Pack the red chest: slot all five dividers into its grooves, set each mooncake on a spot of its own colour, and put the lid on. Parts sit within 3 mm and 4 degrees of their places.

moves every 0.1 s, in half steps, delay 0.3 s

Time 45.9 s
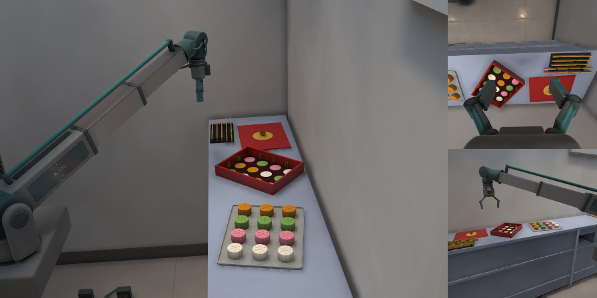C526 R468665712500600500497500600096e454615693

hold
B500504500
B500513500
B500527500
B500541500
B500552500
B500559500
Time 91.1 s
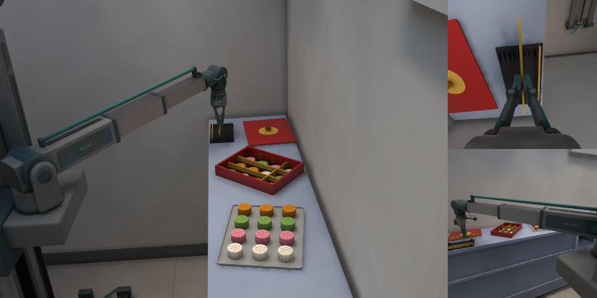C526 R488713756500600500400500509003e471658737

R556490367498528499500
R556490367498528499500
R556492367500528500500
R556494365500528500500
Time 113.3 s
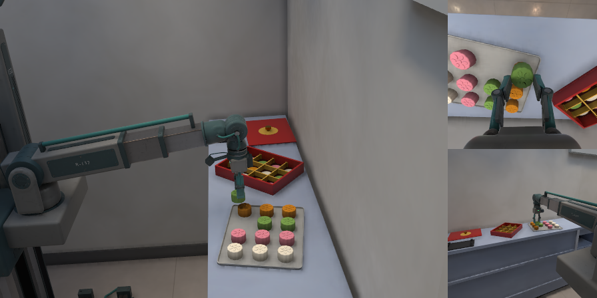C526 R501709612500600499490501600042e477655610

R487492651502502501500
R487496651
R487500651
R485502650
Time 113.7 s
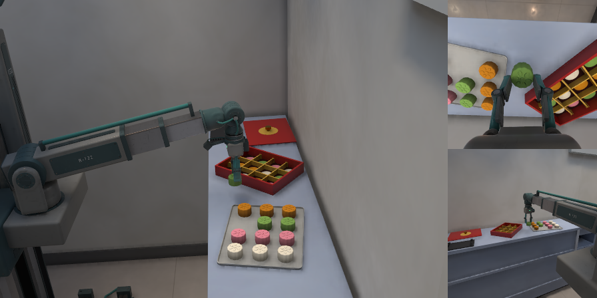C526 R499707636500600499490501600042e475654630

R486506644
R486510633
R490518612
R492522589
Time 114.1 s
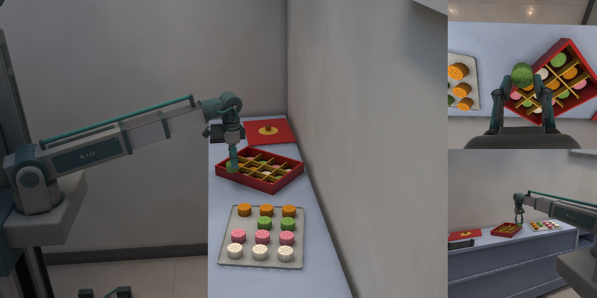C526 R497707656500600500491500600042e474654650

R494524559
R498522532
R499516513
R500510504
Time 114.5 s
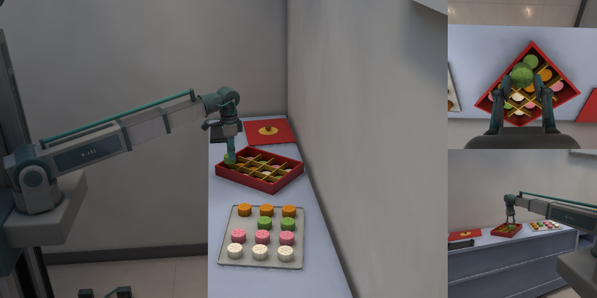C526 R496710674500600500491500600042e473656664

R499504502
hold
hold
hold
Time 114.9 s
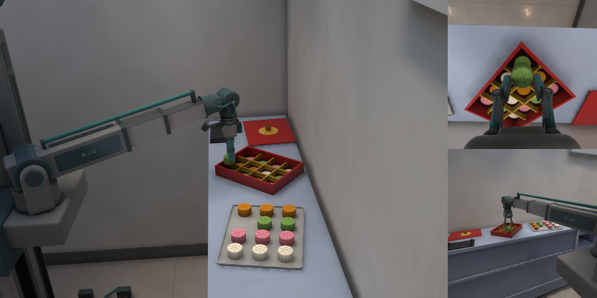C526 R496712676500600500491500600042e473658665

R500512500
R500526500
R500542500
R500548500
R500546500
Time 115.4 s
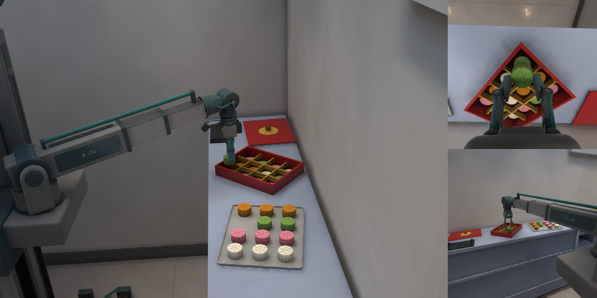C526 R495713676500600500491500600042e473659665

R500536500
R500526500
R500516500
R500508500
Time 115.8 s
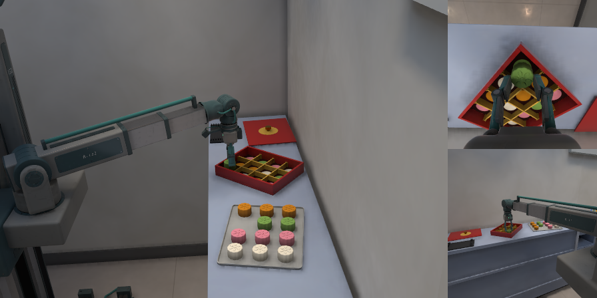C526 R495720676500600500491500600042e473665665

R500504500500500500508
hold
hold
hold
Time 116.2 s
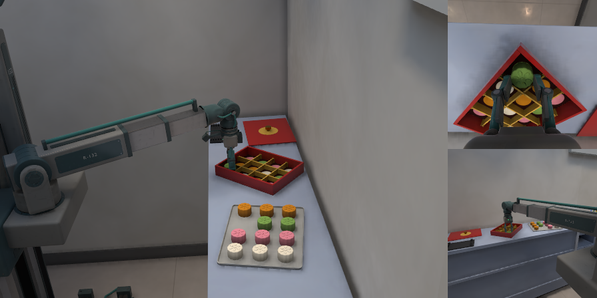C526 R496723677500600500491500600042e473667665

hold
hold
R500484500
R501468494500500500508
R504454464500502500500
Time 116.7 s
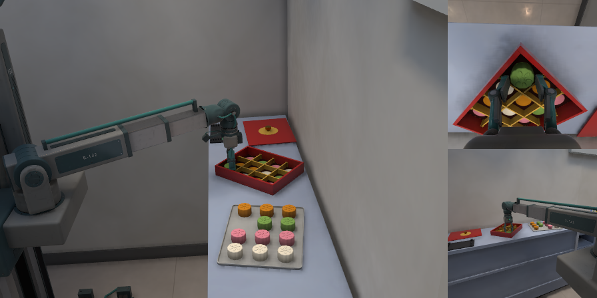C526 R496723676500600500491500600050e473667665

R510448427500504500500
R514456390500508500500
R519466365500512500500
R520478353500514500500
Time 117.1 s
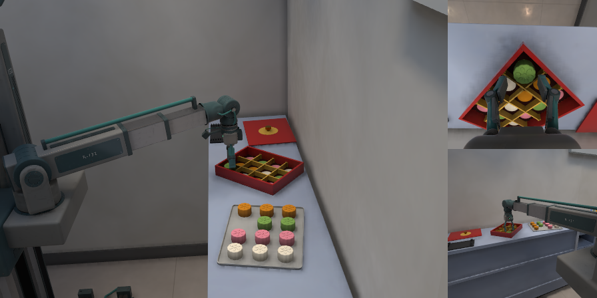C526 R496717672500600500492500600058e474662662

R520488348500516500500
R521492346498516499500
R519496346498516499500
R522498345498516499500
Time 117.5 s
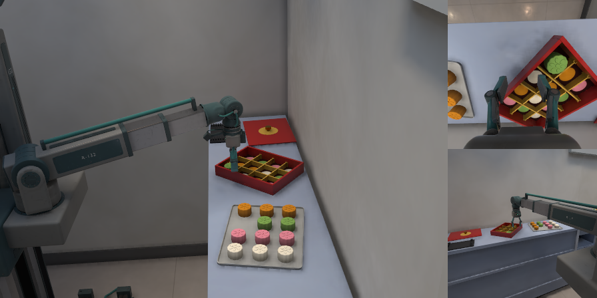C526 R500713648500600501500499600058e476659643

R521502346500516500500
R520506353500516500500
R518510363498516499500
R516516381498514499500
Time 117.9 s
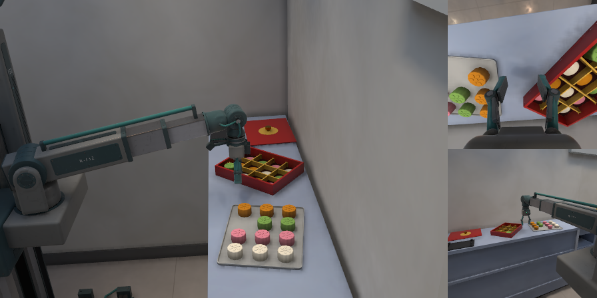C526 R502712627500600500507500600058e478658622

R512520404498510499500
R508522435
R504520464
R502516486
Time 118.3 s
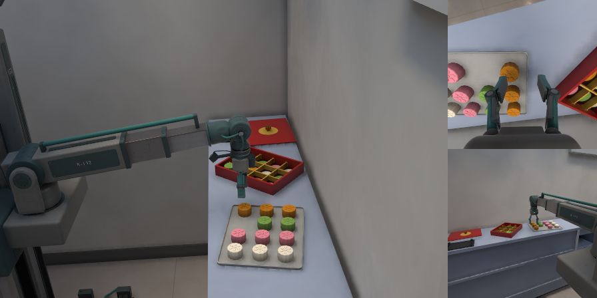C526 R505714607500600500515500599058e480660605

R501510494
R501506498
hold
hold
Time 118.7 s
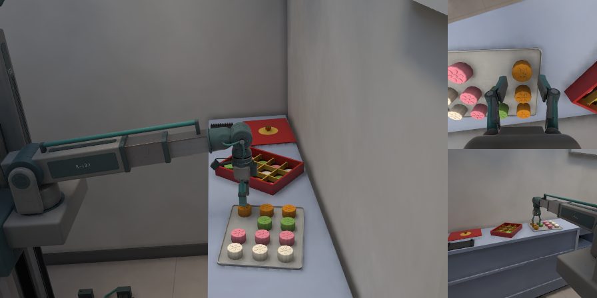C526 R506717603500600500516500599058e481662602

hold
R500512500
R500524500
R501532498
R503534499
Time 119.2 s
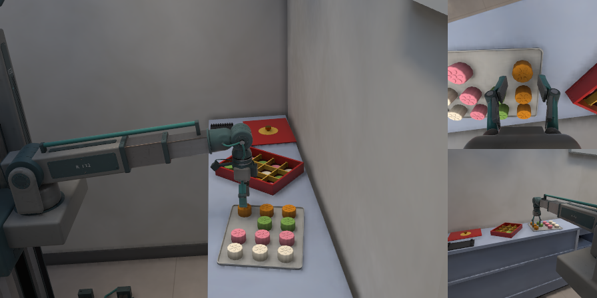C526 R506718602500600500516500599058e481663602

R500526500
R500520500
hold
hold
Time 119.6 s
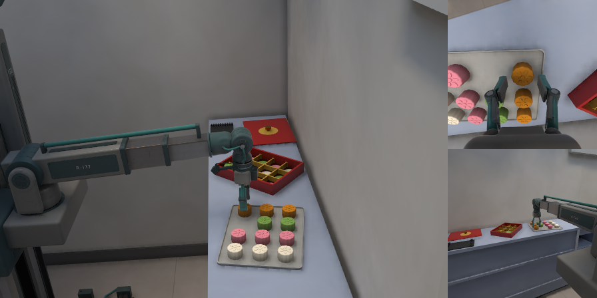C526 R506722602500600500516500599058e481667601

hold
R500500500500502500482
hold
hold
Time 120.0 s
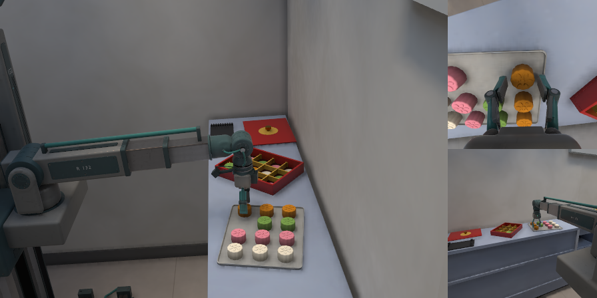C526 R506724602500600500516500599058e481668601

hold
hold
hold
hold
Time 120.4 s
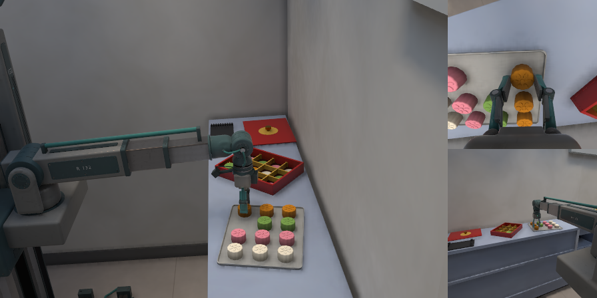C526 R506724602500600500517500599044e481668601

hold
R500488500
R500472504
R501448522
R499432546
R498434579
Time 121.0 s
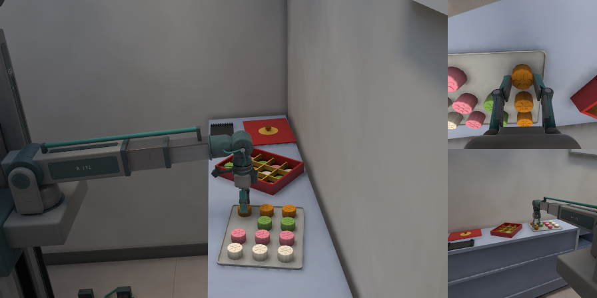C526 R506723602500600500517500599042e481667602

R498444607
R498458627
R499468639
R497476642
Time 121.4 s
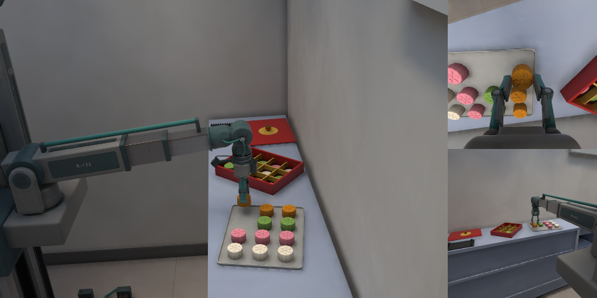C526 R506714610500600500517500599042e481659610

R497482644
R497486644
R498488645
R498492645
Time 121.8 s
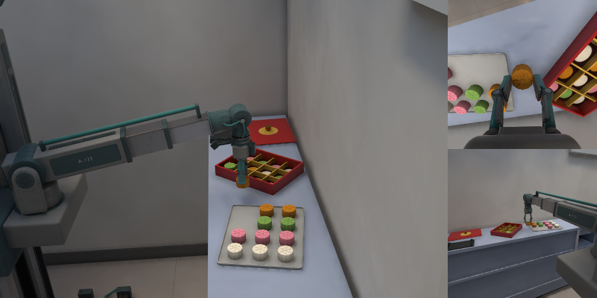C526 R505709631500600500517500599042e481655629

R498496645
R497500644
R497502642
R497506633
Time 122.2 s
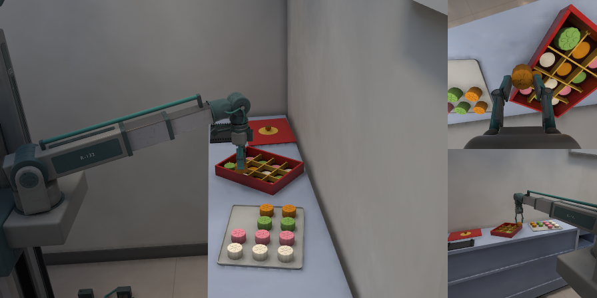C526 R505707654500600499517500599042e482653648

R498512623
R499518601
R498524581
R498524552
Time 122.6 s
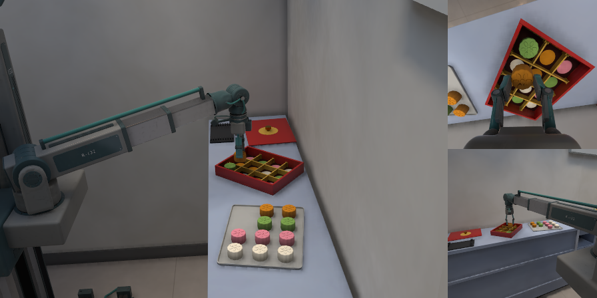C526 R505708678500600500517500599042e482654667

R500520529
R499514511
R500508504
hold
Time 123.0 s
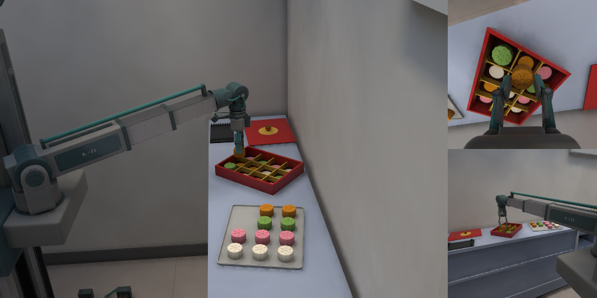C526 R505711688500600500517500599042e483657676

R500502500
hold
hold
R500512500
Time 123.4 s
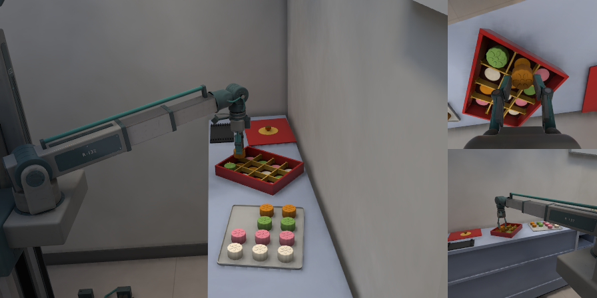C526 R505712689500600500517500599042e483658677

R500526500
R500542500
R500548500
R500544500
R500536500
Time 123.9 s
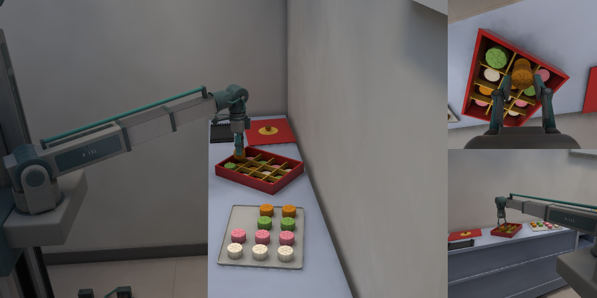C526 R505715689500600500517500599042e483661677

R500526500
R500516500
R500508500
R500504500500500500508
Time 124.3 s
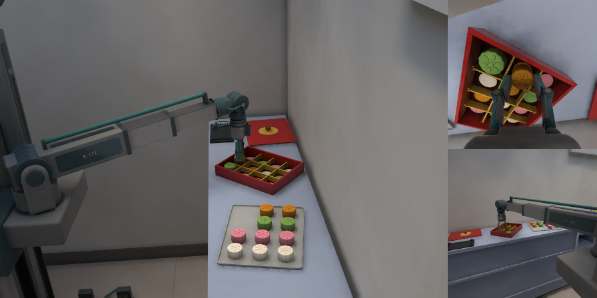C526 R505721689500600500517500599042e483666677

hold
hold
hold
hold
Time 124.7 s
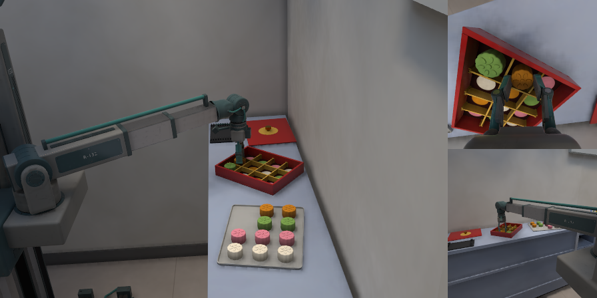C526 R505723689500600500517500599043e483667677

hold
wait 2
R500484500
R499470493500502500508
R498456462500508500500
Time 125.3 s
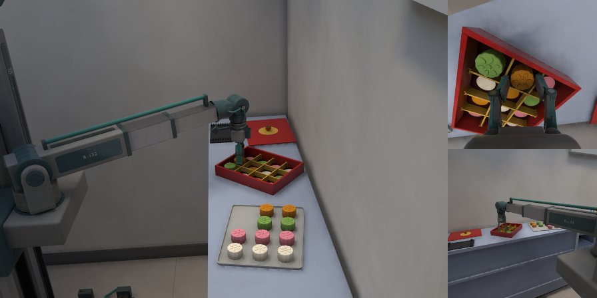C526 R505723689500600500517500599051e483667677

R496454423500514500500
R494462385500524500500
R494472362500534500500
R493480351500542500500
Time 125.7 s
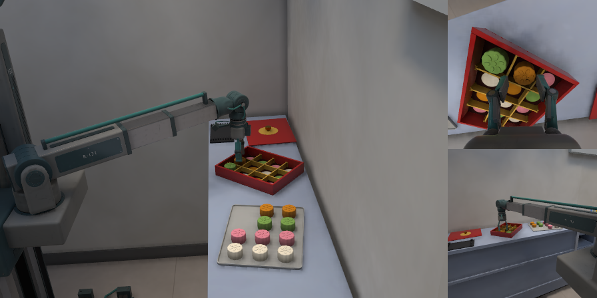C526 R504718684500600500520500598059e482663673

R492486346499546502500
R493490344499548502500
R493492344500550500500
R493494344500550500500
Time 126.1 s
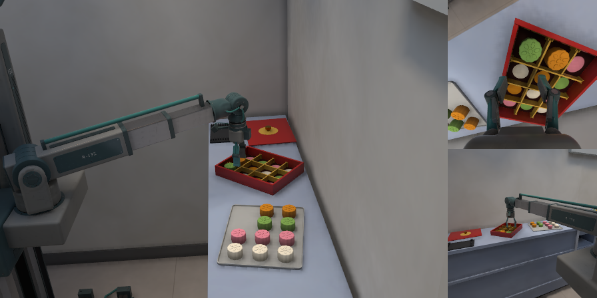C526 R503714659500600500542500591059e480659653

R491494344498550499500
R491496344498550499500
R491498344498550499500
R491498344500548500500
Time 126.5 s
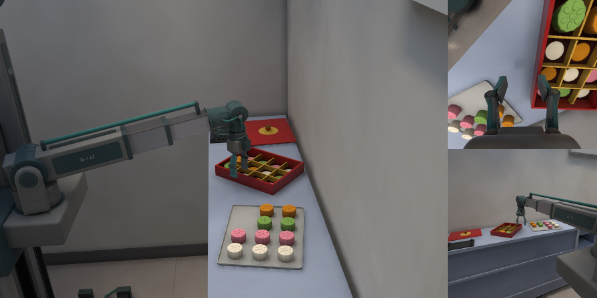C526 R502713635500600501565500576059e478658632

R493500344499548502500
R493500344499548502500
R493502344497550501500
R491504344498550499500
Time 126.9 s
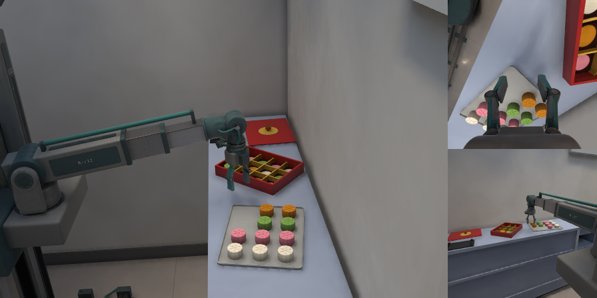C526 R501712610500600501582500557059e477658611

R491506344498550499500
R493510351498548499500
R493512360500546500500
R494514380500538500500
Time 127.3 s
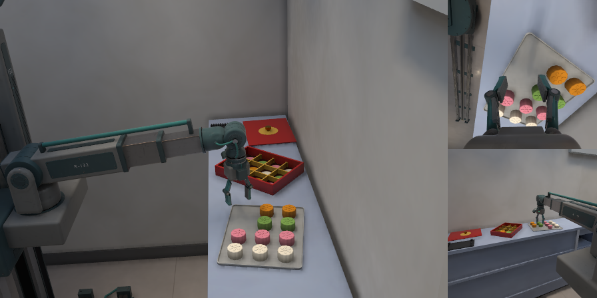C526 R500713589500600500593500536059e475659590

R495516403500530500500
R497518435498520499500
R498518462
R500514482
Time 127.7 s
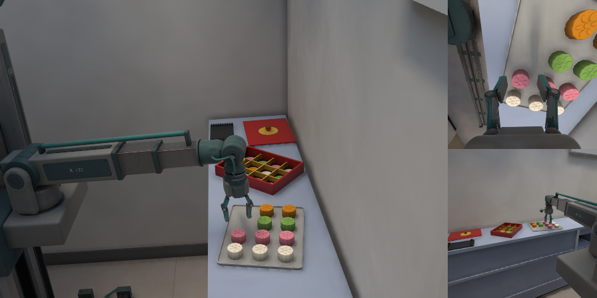C526 R499715569500600501599500514059e475660573

R499510493
hold
hold
hold
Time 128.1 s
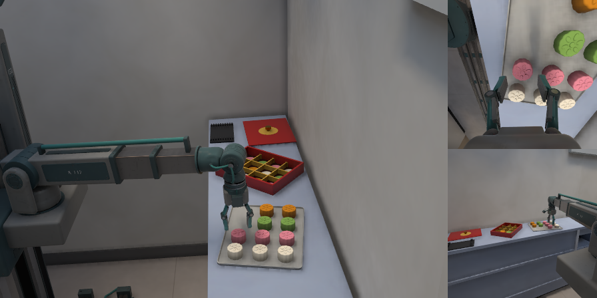C526 R499717564500600500600500509059e474662569

hold
R502512501
R502524501
R502534501
R500534500
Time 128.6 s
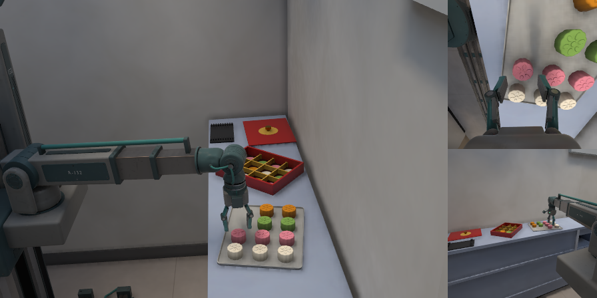C526 R499718564500600500600500509059e474663569

R500528500
R500518500
hold
R500504500
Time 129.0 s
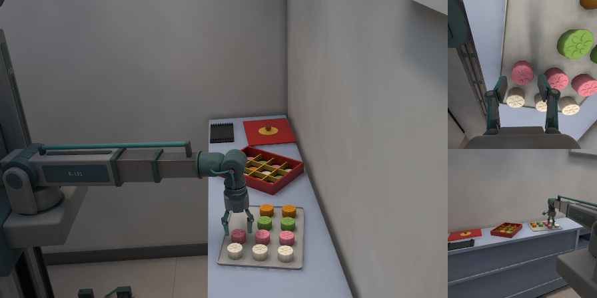C526 R499723564500600500600500509059e474667569

R500502500500500500482
hold
hold
hold
hold
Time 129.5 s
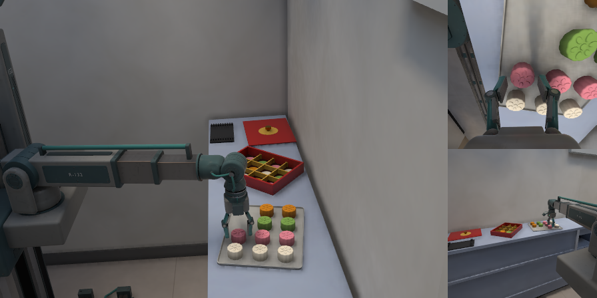C526 R499724564500600500600500509059e474668569

hold
hold
hold
R500486500
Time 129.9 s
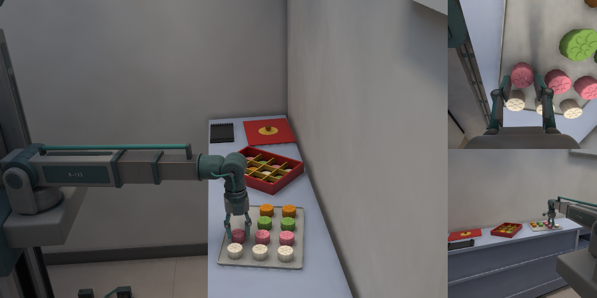C526 R499724564500600500600500509043e474668569

R501470503
R504450524
R507438552
R509440588
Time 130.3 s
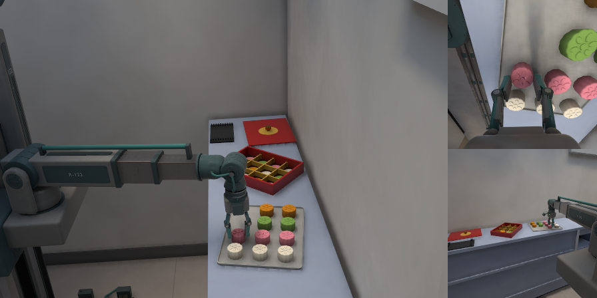C526 R499723564500600500600500509042e474667569

R513450614
R514464635
R515474642
R516480645
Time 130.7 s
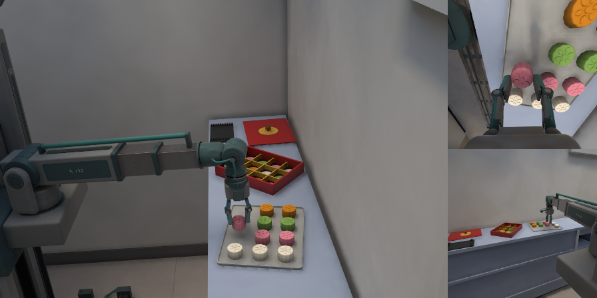C526 R501713577500600500600500509042e476659578

R515482646
R515486646
R517488647
R517490647
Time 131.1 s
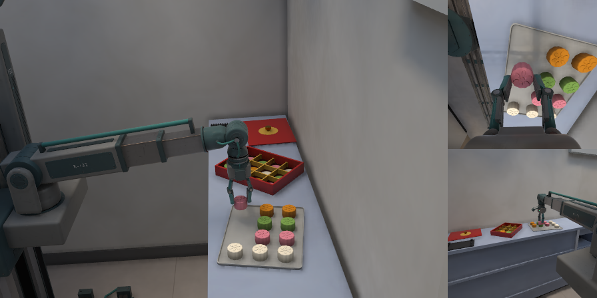C526 R503710597500600499600500509042e478656597

R517490647
R515492646
R515492646
R516494645
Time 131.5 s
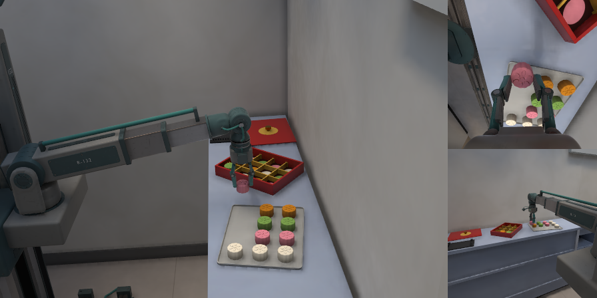C526 R506708620500600499600500509042e481654617

R518496645
R517498647
R517500647
R517500647
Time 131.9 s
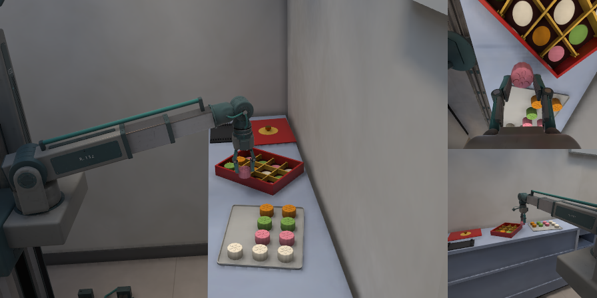C526 R508707643500600499600500509042e484653637

R515502646
R515504646
R515506646
R515510637
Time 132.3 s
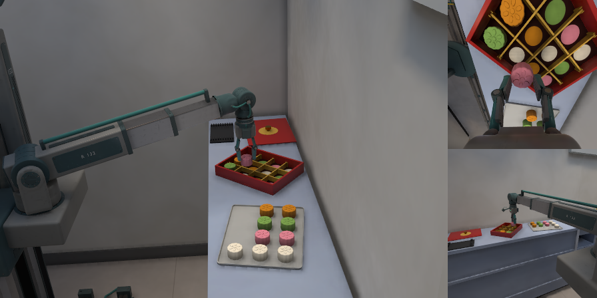C526 R511707669500600500600500509042e488653657

R514512626
R513516605
R509518586
R507520556
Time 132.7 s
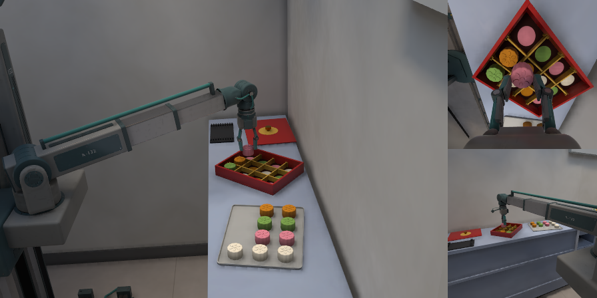C526 R513708688500600500600500509042e491654676

R503518532
R500514513
R500510504
hold
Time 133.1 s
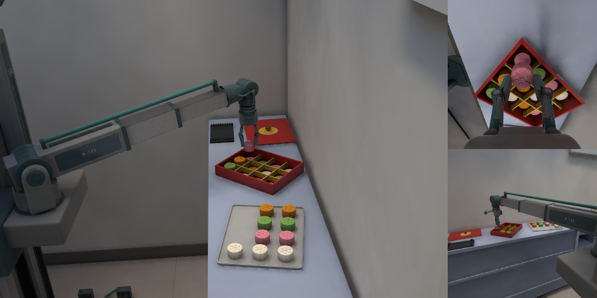C526 R515712699500600500600500509042e493657686

hold
R500500500
hold
hold
